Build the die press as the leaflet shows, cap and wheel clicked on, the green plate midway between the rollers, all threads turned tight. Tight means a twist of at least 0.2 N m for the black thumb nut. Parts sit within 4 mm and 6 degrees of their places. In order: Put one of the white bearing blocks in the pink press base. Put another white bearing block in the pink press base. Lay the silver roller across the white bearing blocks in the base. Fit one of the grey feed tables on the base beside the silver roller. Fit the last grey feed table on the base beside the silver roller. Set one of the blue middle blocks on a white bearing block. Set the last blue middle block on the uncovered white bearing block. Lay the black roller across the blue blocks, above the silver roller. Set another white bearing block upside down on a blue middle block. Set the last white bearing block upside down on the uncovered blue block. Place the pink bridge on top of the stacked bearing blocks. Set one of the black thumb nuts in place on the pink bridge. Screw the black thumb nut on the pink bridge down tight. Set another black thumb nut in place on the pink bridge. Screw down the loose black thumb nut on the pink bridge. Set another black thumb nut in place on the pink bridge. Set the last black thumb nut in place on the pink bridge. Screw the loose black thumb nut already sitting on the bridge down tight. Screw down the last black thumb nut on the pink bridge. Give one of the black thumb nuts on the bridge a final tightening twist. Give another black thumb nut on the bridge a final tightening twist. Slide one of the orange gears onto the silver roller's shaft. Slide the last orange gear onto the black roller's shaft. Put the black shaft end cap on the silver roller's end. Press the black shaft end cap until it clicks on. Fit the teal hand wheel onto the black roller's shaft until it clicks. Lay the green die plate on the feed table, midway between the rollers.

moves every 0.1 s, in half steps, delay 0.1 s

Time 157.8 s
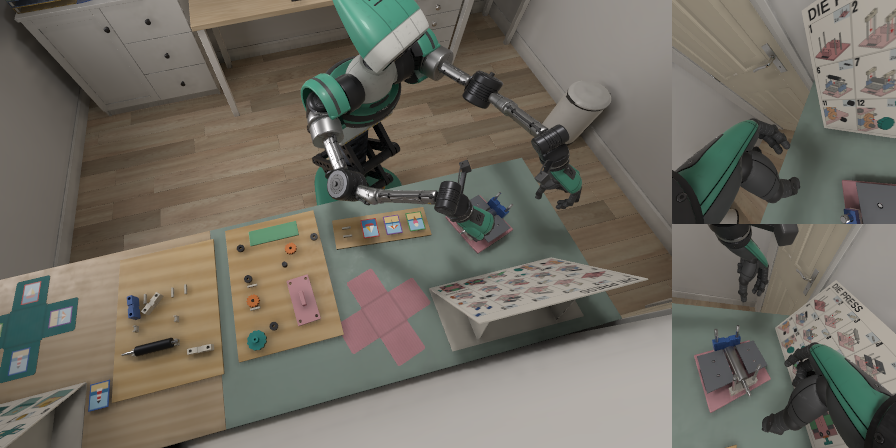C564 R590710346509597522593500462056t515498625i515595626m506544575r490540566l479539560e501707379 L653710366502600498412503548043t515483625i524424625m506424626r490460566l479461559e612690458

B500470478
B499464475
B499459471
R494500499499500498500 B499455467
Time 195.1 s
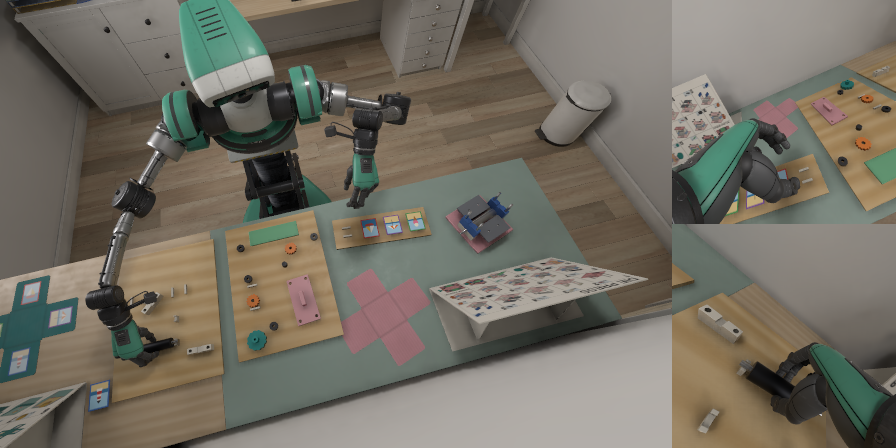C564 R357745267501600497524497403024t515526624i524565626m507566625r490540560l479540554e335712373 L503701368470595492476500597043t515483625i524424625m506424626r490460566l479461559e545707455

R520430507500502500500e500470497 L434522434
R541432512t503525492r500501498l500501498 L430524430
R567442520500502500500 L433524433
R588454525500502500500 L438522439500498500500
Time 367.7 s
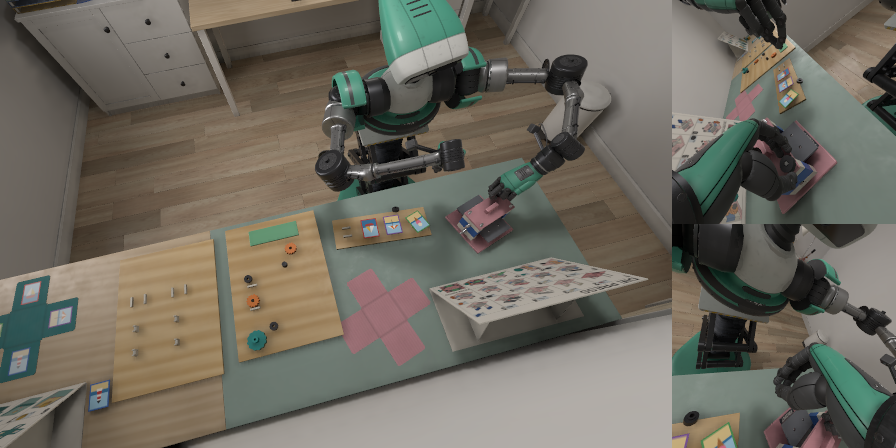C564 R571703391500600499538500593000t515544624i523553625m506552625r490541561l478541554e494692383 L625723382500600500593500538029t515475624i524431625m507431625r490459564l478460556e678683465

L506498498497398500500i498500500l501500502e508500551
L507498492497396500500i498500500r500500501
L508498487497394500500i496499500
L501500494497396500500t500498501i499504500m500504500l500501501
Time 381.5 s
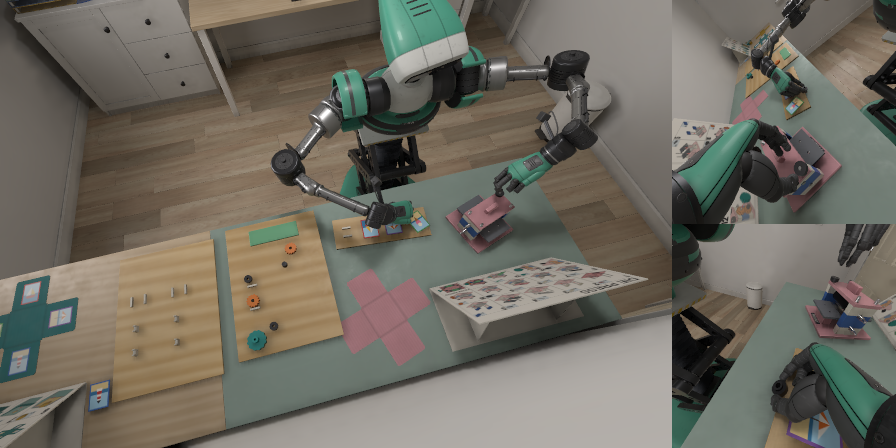C564 R545749381493591542599500515012t515527624i515565626m507543574r490540566l479539560e456711400 L625712382500600500594500534034t516478624i524429625m506428625r490459567l479461560e676679464

Rt500505499i501493498r500500499l500500499
Rt501511497i502487496m500500497r500500497l500500497
Rt502516495i503483494l501500497
Ri502485495m500500497r500500497
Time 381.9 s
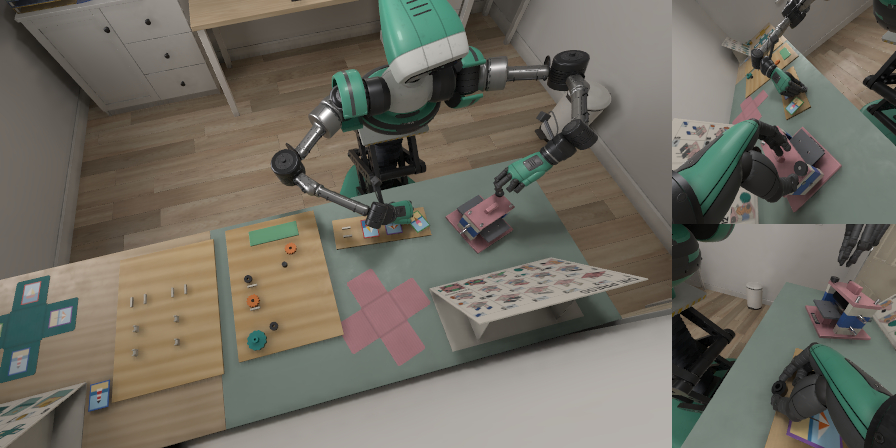C564 R546749381493591542599500515010t515528625i515563626m507543573r490540565l478539559e456711400 L625712382500600500594500534034t516478624i524429625m506428625r490459567l479461560e676679464

Rt501517495i502484494m500500497r500500497l501501497
Rm500500497
Ri503484495m500500497r500500497
Rm500500497r500501497l500500498
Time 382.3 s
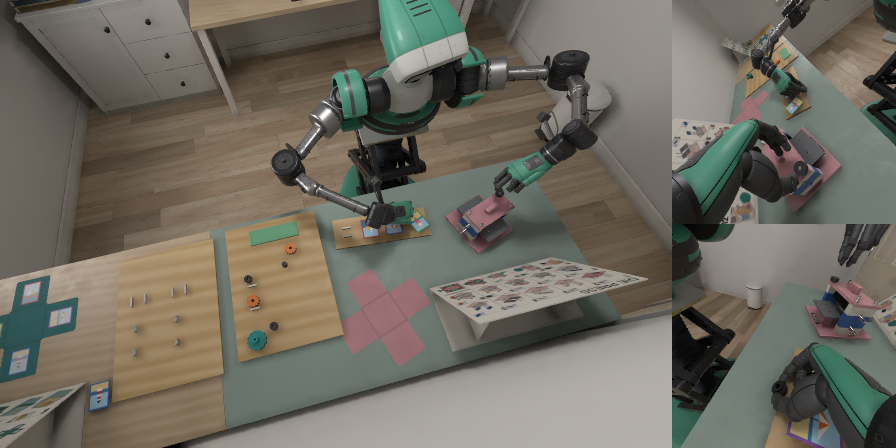C564 R546749381493591542599500515009t515529624i515562625m507543569r490540561l479540555e456711400 L625712382500600500594500534034t516478624i524429625m506428625r490459567l479461560e676679464

hold
Rt502516495m500500497r500501497l500500498
hold
hold
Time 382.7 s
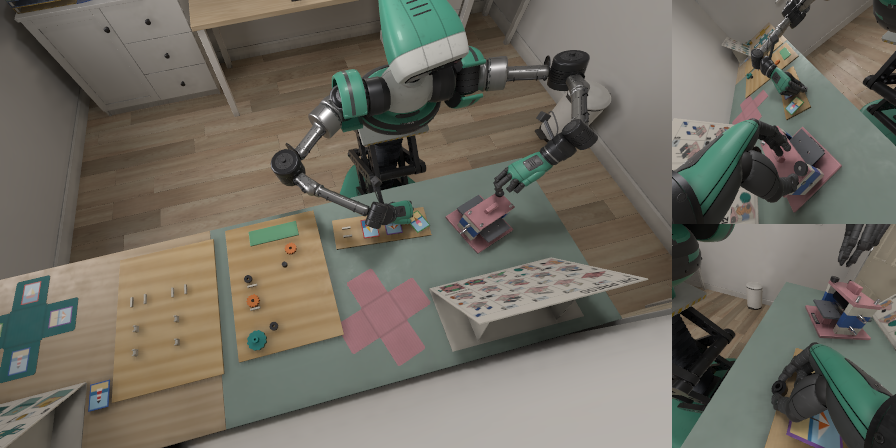C564 R545749381493591542599500515009t515529624i516562626m507544566r490541558l479540553e456711400 L625712382500600500594500534034t516478624i524429625m506428625r490459567l479461560e676679464

R498496501m500501498r500501499l500501499
R500488500497502500500
R502476496496504501500
R504466489492506503500r500501499l500501499
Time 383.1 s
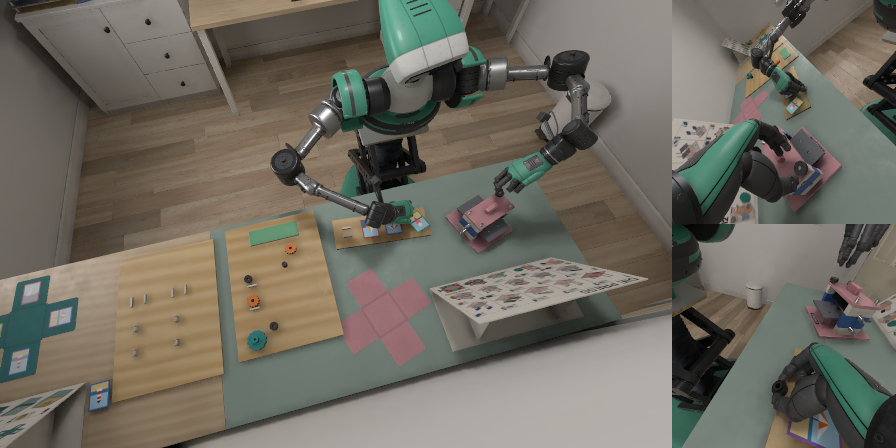C564 R545748381494591541599500514009t515529624i516563626m507544563r490542557l478541552e455710400 L625712382500600500594500534034t516478624i524429625m506428625r490459567l479461560e676679464

R507462480485510506500
R511464472479514508500
R514476465473518510500
R516488461471520511500e506476491
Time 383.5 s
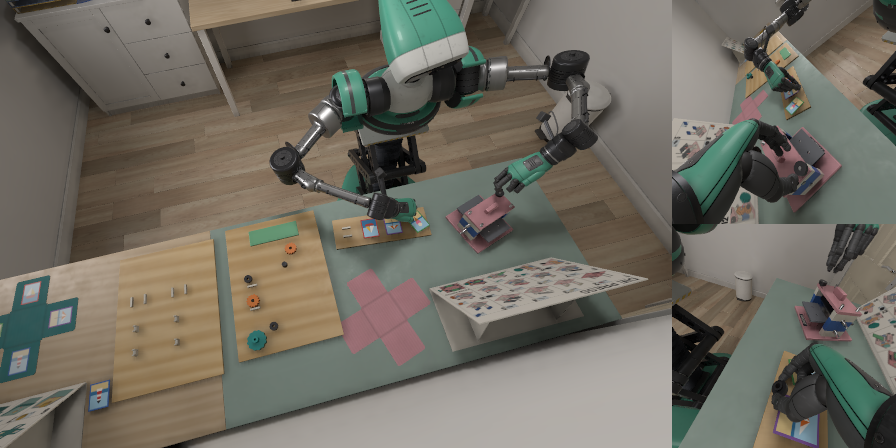C564 R547741377493594532600505507009t515529624i516563626m507545563r490542556l478542551e456707399 L625712382500600500594500534034t516478624i524429625m506428625r490459567l479461560e676679464

R515494459471520511500
R515496459471520511500
R516496461468518511500t503516495r499501500
R514496462468518511500
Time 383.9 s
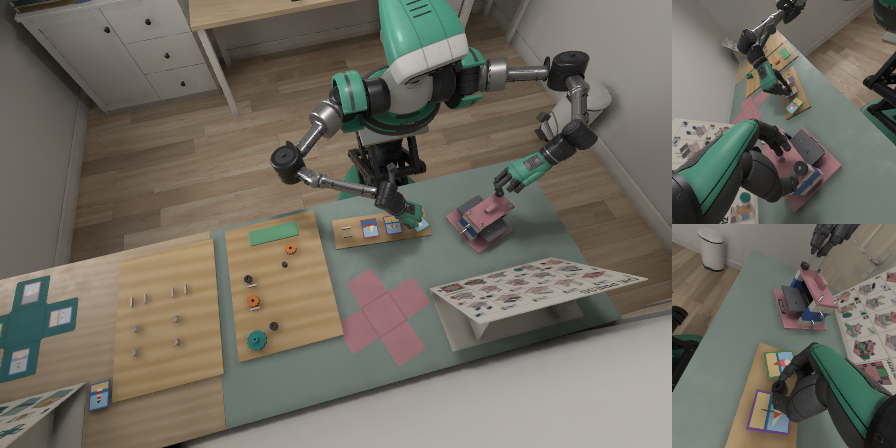C564 R550739368488598516599513492009t515529624i516563626m507545563r490542556l478542551e458702397 L625712382500600500594500534034t516478624i524429625m506428625r490459567l479461560e676679464

R514498462470520513500
R516498461471520511500
R516498458471520511500
R515500459470520513500
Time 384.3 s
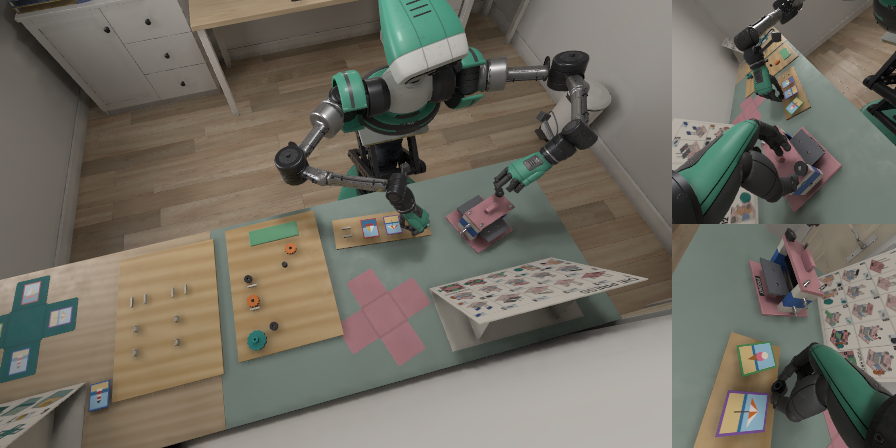C564 R553738358479598494594518472009t516529624i516563626m507545563r489543556l478542551e462700394 L625712382500600500594500534034t516478624i524429625m506428625r490459567l479461560e676679464

R516502461468520511500
R516506461468520511500
R515516459470520513500e535492484
R516526461471518511500
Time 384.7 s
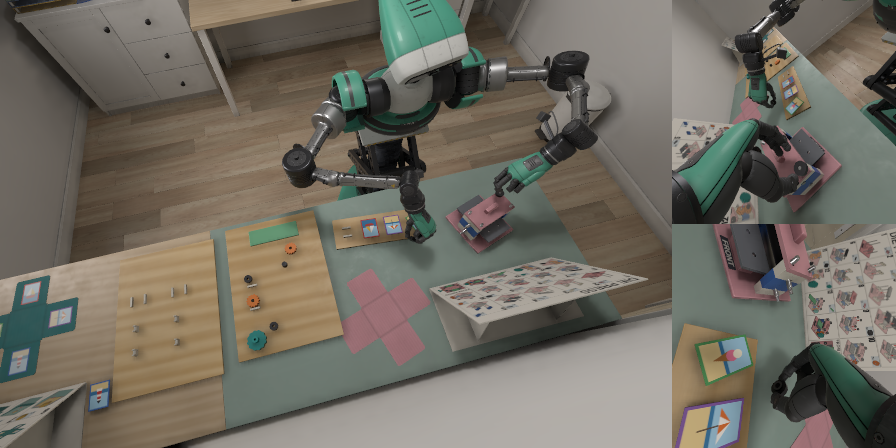C564 R556739348469592476587517454009t516529624i516563626m507545563r489543556l478542551e468698390 L625712382500600500594500534034t516478624i524429625m506428625r490459567l479461560e676679464

R513528468474516509500
R509530476480512507500
R505522484486508505500
R502516493
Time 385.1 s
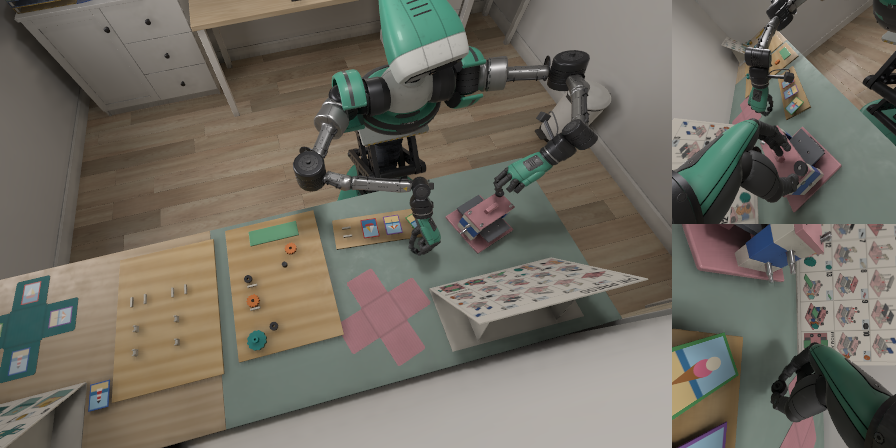C564 R558744340459584465579514441009t516529624i516563626m507545563r489543556l478542551e476699387 L625712382500600500594500534034t516478624i524429625m506428625r490459567l479461560e676679464

hold
hold
hold
hold
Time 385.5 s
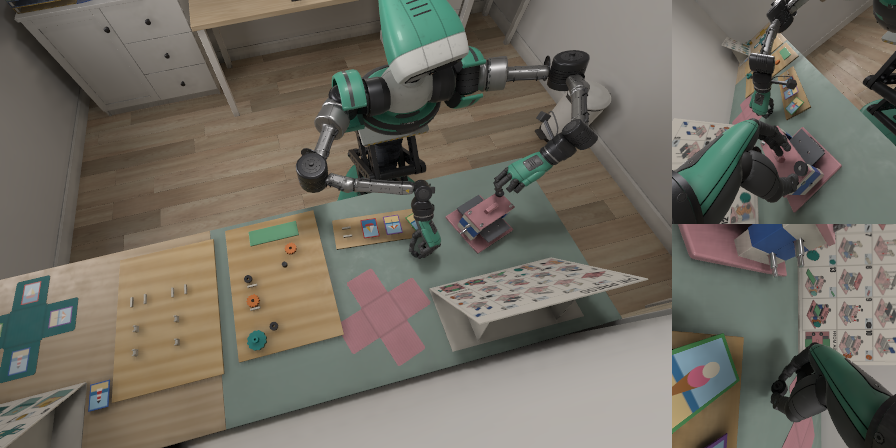C564 R559746339458583463578513439009t516529624i516563626m507545563r489543556l478542551e477700387 L625712382500600500594500534034t516478624i524429625m506428625r490459567l479461560e676679464

hold
R500506500
R500510500
R500510500
R500506500
hold
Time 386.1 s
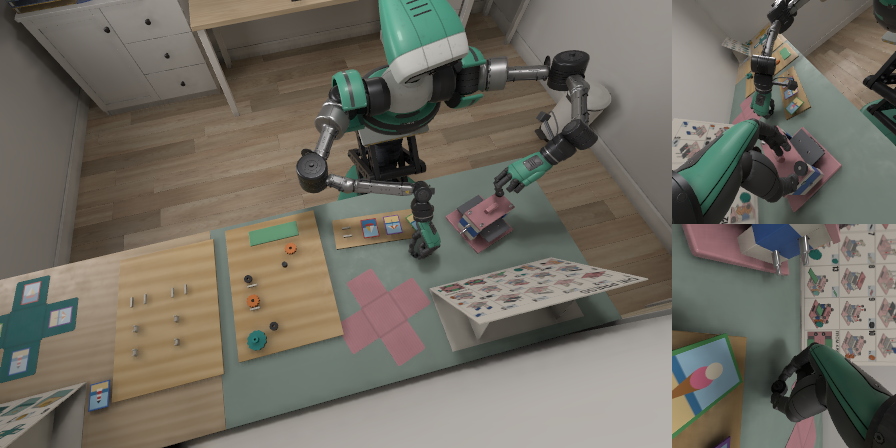C564 R559748339458583463578513439009t516529624i516563626m507545563r489543556l478542551e477701387 L625712382500600500594500534034t516478624i524429625m506428625r490459567l479461560e676679464

hold
R498500501
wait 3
R501500502
hold
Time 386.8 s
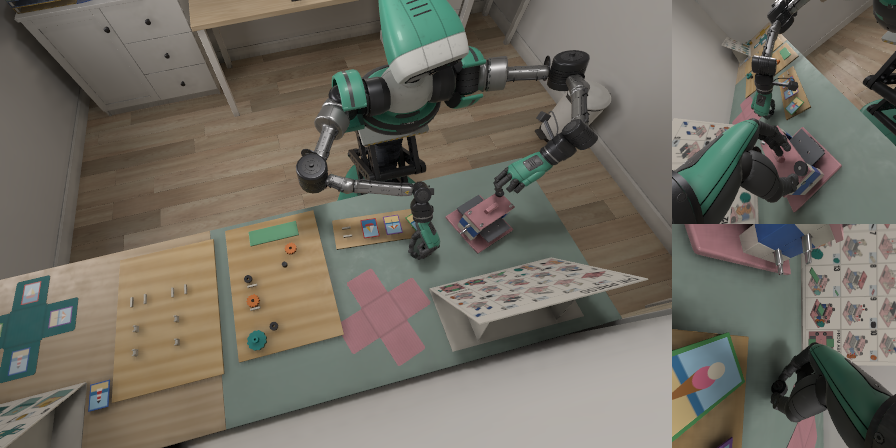C564 R559748339458583463578513439009t516529624i516563626m507545563r489543556l478542551e477701387 L625712382500600500594500534034t516478624i524429625m506428625r490459567l479461560e676679464

R500502500
Rt501512497i501487496
Rt500504499i500496499
Rt500499500i500501500
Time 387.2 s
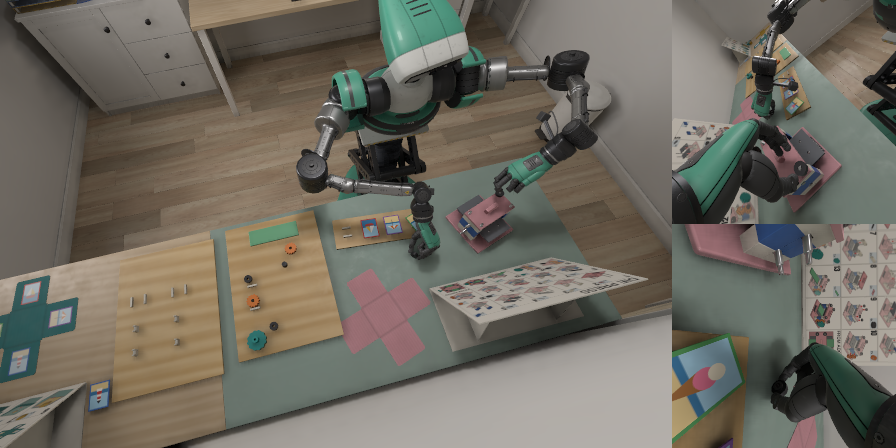C564 R559749339458583463578513439010t516529624i515563626m507545563r489543556l478542551e477701387 L625712382500600500594500534034t516478624i524429625m506428625r490459567l479461560e676679464

R500500500t500499500
Rt500499500i500502500
Rt500498500i500502500
Rt500495500i500507500m500500502r500499501l500499501
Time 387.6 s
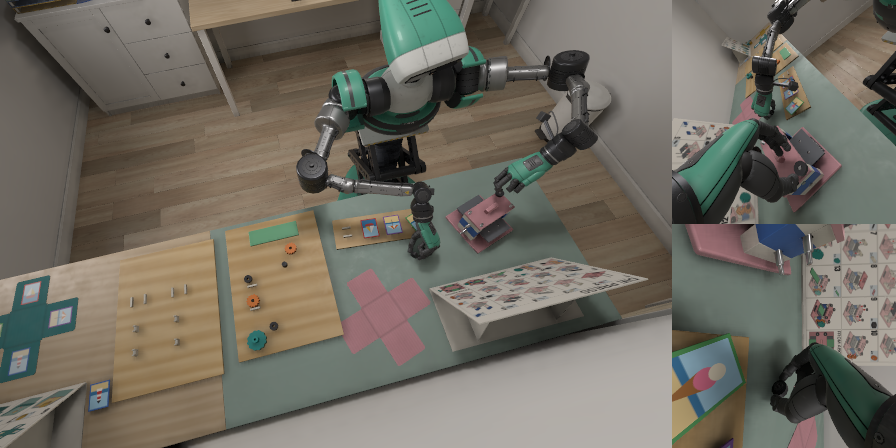C564 R559749339458583463578513439013t516527624i516565626m507545563r489543556l478542551e477701387 L625712382500600500594500534034t516478624i524429625m506428625r490459567l479461560e676679464

Rt500491500i500510500m500499506r500500503
Rt500494500m500498507r500498506l501498505
Rt499497500i499504499m499499507r500499503l501499503
Rm499500505r500498506l501499506
